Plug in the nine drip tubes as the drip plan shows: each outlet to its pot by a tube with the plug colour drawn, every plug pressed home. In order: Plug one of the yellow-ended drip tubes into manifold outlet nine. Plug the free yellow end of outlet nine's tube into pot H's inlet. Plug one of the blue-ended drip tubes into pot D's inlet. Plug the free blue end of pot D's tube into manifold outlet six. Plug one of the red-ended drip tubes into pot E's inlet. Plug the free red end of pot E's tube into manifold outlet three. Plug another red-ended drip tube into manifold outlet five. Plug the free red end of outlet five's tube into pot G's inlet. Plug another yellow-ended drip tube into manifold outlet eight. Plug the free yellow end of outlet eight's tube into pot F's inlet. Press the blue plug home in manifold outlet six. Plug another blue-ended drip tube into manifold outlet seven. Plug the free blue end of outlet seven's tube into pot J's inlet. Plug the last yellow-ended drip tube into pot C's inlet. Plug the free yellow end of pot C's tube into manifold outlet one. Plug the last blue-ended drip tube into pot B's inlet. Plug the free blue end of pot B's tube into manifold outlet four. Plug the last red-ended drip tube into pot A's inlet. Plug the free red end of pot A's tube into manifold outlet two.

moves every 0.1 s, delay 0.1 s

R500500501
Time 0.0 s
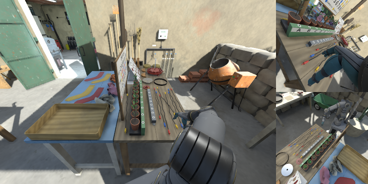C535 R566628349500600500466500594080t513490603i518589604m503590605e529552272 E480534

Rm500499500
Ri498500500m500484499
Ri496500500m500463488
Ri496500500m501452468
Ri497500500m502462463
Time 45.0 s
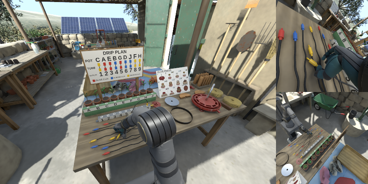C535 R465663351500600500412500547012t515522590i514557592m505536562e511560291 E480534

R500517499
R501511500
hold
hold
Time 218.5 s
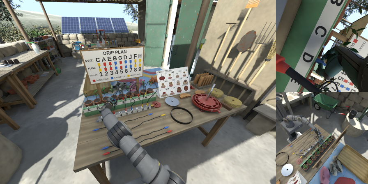C535 R448642422559533574425488565001t514529590i516548592m506537553e480599309 E480534

R498491497
R498487497
R497483497
R497478497
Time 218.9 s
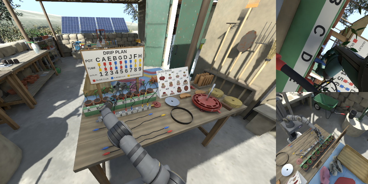C535 R448641422559533574425489565001t516528590i516547592m506537553e480598309 E480534

R498477497
R500476499
R501475499
R501473499
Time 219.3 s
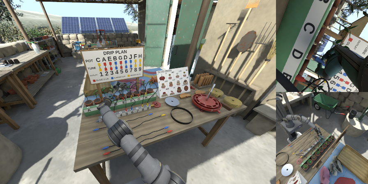C535 R447634422559533574425488565001t517528590i516547592m506537553e481595309 E480534

R500474499
R500475499
R500479499
R500485499
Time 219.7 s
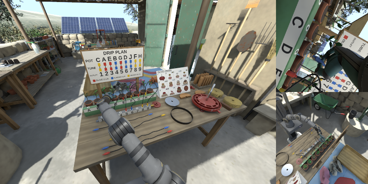C535 R447627421559533574425488565001t517528590i516547592m506537553e483591308 E480534

hold
R501496500
hold
hold
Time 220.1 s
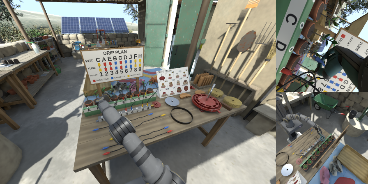C535 R446623421559533574425488565001t517528590i516547592m506537553e484589308 E480534

hold
hold
hold
R501500501
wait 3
R499501497500499499500
R496502492
R490503484500498498500
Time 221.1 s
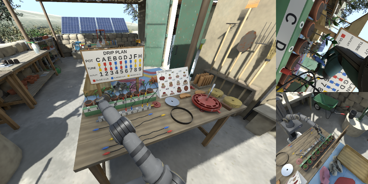C535 R447623421559533574425488565001t517528590i516547592m506537553e484589308 E480534

R486505478500498498500
R483508473500497497500
R483511473500497496500
R485516476500496494500e489498484
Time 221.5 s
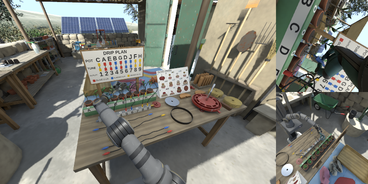C535 R443625415558531575423490563001t517528590i516547592m506537553e482587304 E480534

R489521481500496492500
R494524489500496492500
R499524496500496492500t501514493i503485489
R506519506500496494500
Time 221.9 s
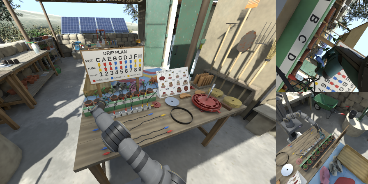C535 R439630409557527578420496560001t517528590i516547592m506537553e479587300 E480534

R510514514501496496500
R515508522
R517504526501498499500
R519503527501498499500
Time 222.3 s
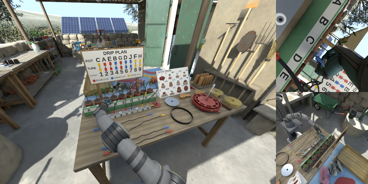C535 R441635412555524580418500557001t517528590i516547591m506537553e478590302 E480534

R518502526
R516501522
R511501517500499500500
R507500510500499500500
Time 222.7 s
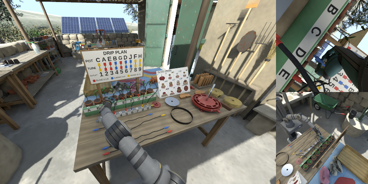C535 R446636420554523581417500555001t517528590i516547591m506537553e480593306 E480534

R504500505
hold
hold
hold
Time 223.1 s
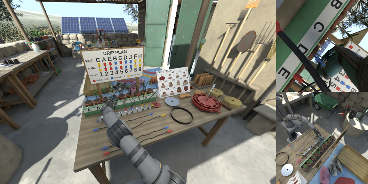C535 R448637423553523582416500555001t517528590i516547591m506537553e481594307 E480534

R501500500501500499500
R501502500503500495500
R502504500505500492500
R501506500504500492500
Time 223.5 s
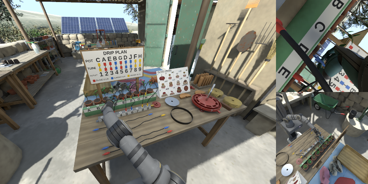C535 R448637423554520582416501555001t517528590i516547591m506537553e481594307 E480534

R501506500
R501506500
R501506500
R501506500
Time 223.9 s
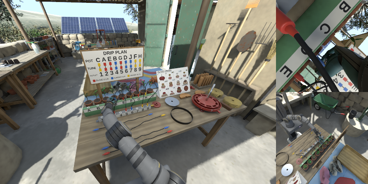C535 R448639423555514582416505555001t517528590i516547591m506537553e479596307 E480534

R501506500
R501505500t500515492
hold
hold
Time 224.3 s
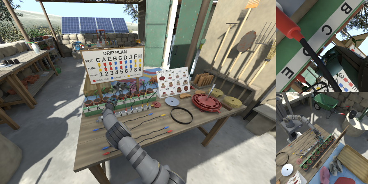C535 R448640423555514582416505555001t516528590i516547591m506537553e479597308 E480534

hold
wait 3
R501502500
R500504500
R500506500
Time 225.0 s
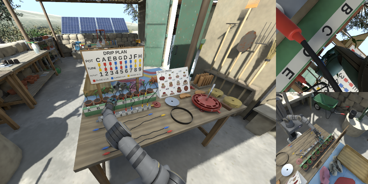C535 R448640423555514582416504555001t516528590i516547591m506537553e479598308 E480534

R501508500
R501509500
R501511500
R501512500
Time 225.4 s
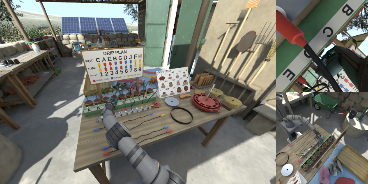C535 R447641423555514582416504555001t515528590i516547591m506537553e479599308 E480534

R501513501
hold
hold
hold
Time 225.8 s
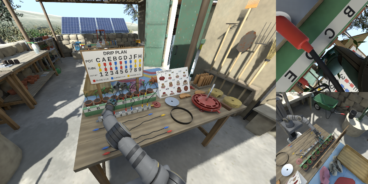C535 R447643423555514582416504555001t514529590i516547591m506537553e478600309 E480534

hold
R501507500t503511495i503488493
R501505500t501504499i501495498
R501504500t500499500i500501500
R501503500
R499500498t501498499i500501499
